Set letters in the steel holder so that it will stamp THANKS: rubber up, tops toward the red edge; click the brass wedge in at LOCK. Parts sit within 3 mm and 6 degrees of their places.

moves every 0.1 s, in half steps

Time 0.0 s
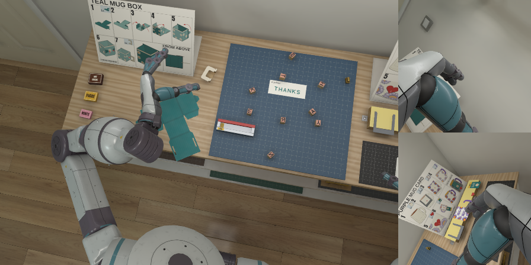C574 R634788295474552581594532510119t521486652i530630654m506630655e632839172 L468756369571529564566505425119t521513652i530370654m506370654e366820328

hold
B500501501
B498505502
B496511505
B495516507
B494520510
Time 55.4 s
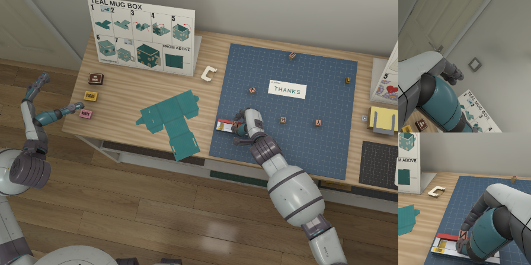C574 R511853355451586515530500596006t521540653i524577655m509555579e582798218 L380756354558529576578505438119t521513652i530370654m506370654e287820295

R501520493500506500500
R502522495t502512497
R502518499500502500500
R500514500
R500512500
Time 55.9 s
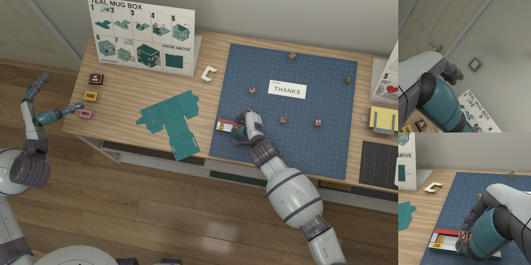C574 R511858355451586516532500595006t522540653i524577655m509555579e582798218 L380756354558529576578505438119t521513652i530370654m506370654e287820295

R502510499
R506508500
R504508499
R502506499
R500504500
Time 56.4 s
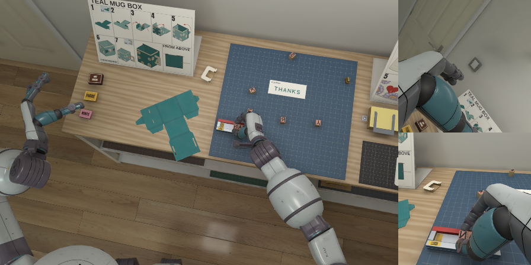C574 R512859355451586517532500595006t522540653i524577655m509555579e582799217 L380756354558529576578505438119t521513652i530370654m506370654e287820295

hold
hold
Rt501506498i500494498
Rt500499500i500499500
Ri500501500
Rt500499500
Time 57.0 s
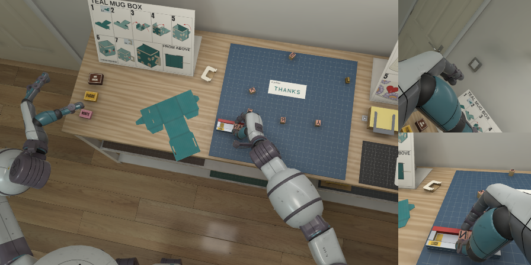C574 R512859355451586516532500595008t522539653i524579655m509555579e582799217 L380756354558529576578505438119t521513652i530370654m506370654e287820295

Rt500499500i500501500
Rt500498500
Rt500494500i500504499m500500501
Rt499491500i499506499m500499506
Ri499505500m500500507
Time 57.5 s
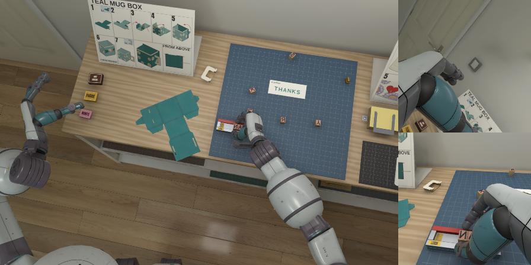C574 R512860355451586516532500595016t522532653i523584654m509555582e582799217 L380756354558529576578505438119t521513652i530370654m506370654e287820295

Rt500497501m500500507
R500496500m500500507
R500490500t500501500m499499506
R501480502499496498500m499500503
R502468506499490496500m500500503
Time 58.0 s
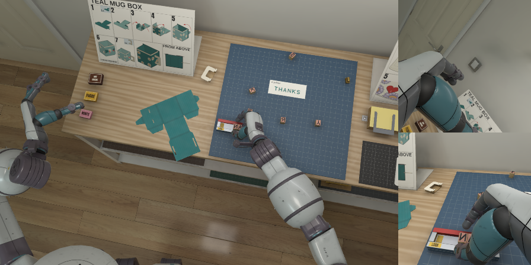C574 R512857355451586515530500595018t521531653i523586655m508554591e582798217 L380756354558529576578505438119t521513652i530370654m506370654e287820295

R503466512499482492500
R504472516497474486500
R506478519496468484500e495480536
R506484521498466484500
R506490521498466484500
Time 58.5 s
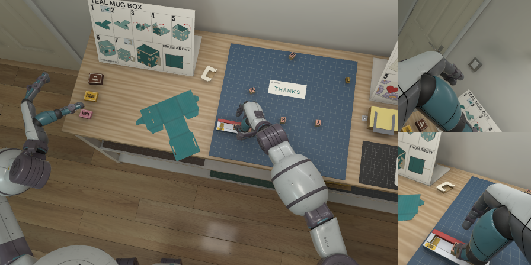C574 R514851359461592501503500600018t521531653i523585655m509554593e581794225 L380756354558529576578505438119t521513652i530370654m506370654e287820295

R507488523500468485500
R506490521502468484500
R506492521502468484500
R506494521502468484500
R506496521504466483500
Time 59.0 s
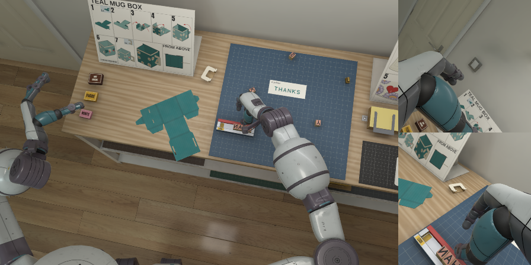C574 R516849364476597494473500596018t521531653i523585655m509554593e578788235 L380756354558529576578505438119t521513652i530370654m506370654e287820295

R506496519504466483500
R507496519505468485500
R508496520507468484500
R507498519509468486500
R506500519509468486500e491502525
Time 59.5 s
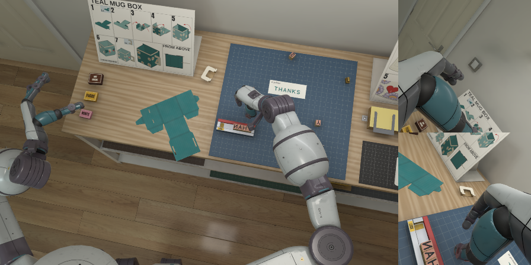C574 R519848370493600496444500583018t521531653i523585655m509554593e574784244 L380756354558529576578505438119t521513652i530370654m506370654e287820295

R509500518509468486500
R507500519510468487500
R507500519511468489500
R509500518511468489500
R509500518511468489500
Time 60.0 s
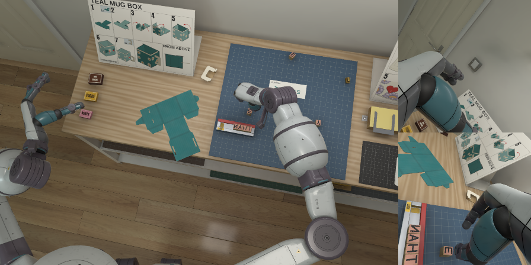C574 R522848375504600506421500562018t521531653i523585655m509554593e572785250 L380756354558529576578505438119t521513652i530370654m506370654e287820295

R509500516513468490500
R509502518513468490500
R511502517514468492500
R511502517514468492500
R510502515515466494500
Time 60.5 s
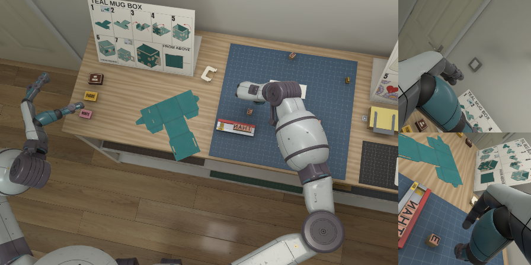C574 R524848381508597521406500534018t521531653i523585655m509554593e570786254 L380756354558529576578505438119t521513652i530370654m506370654e287820295

R509504516515466494500
R511506517516468496500
R511506517516468496500
R513504516516468498500
R510506515516468498500
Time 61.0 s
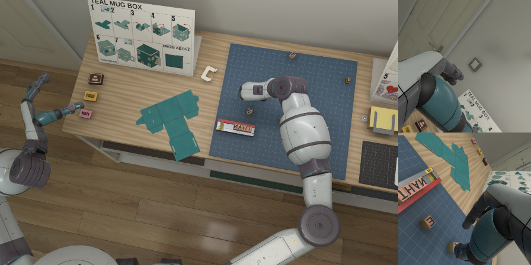C574 R527849386501593538400500503018t521531653i523585655m509554593e568789258 L380756354558529576578505438119t521513652i530370654m506370654e287820295

R510508515515468500500
R513510516515468500500
R516510517516468502500
R513512516516468502500
R510518513514470503500e486526525
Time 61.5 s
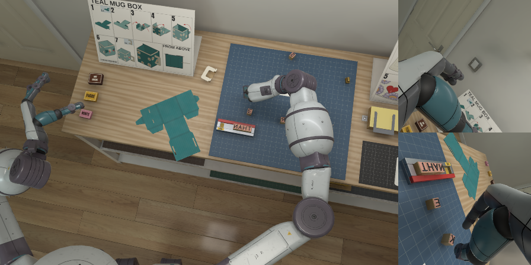C574 R530852391486586549404500473018t521531653i523585655m509554593e566794264 L380756354558529576578505438119t521513652i530370654m506370654e287820295

R508526510512474504500
R505524507507482501500
R501510504
hold
hold
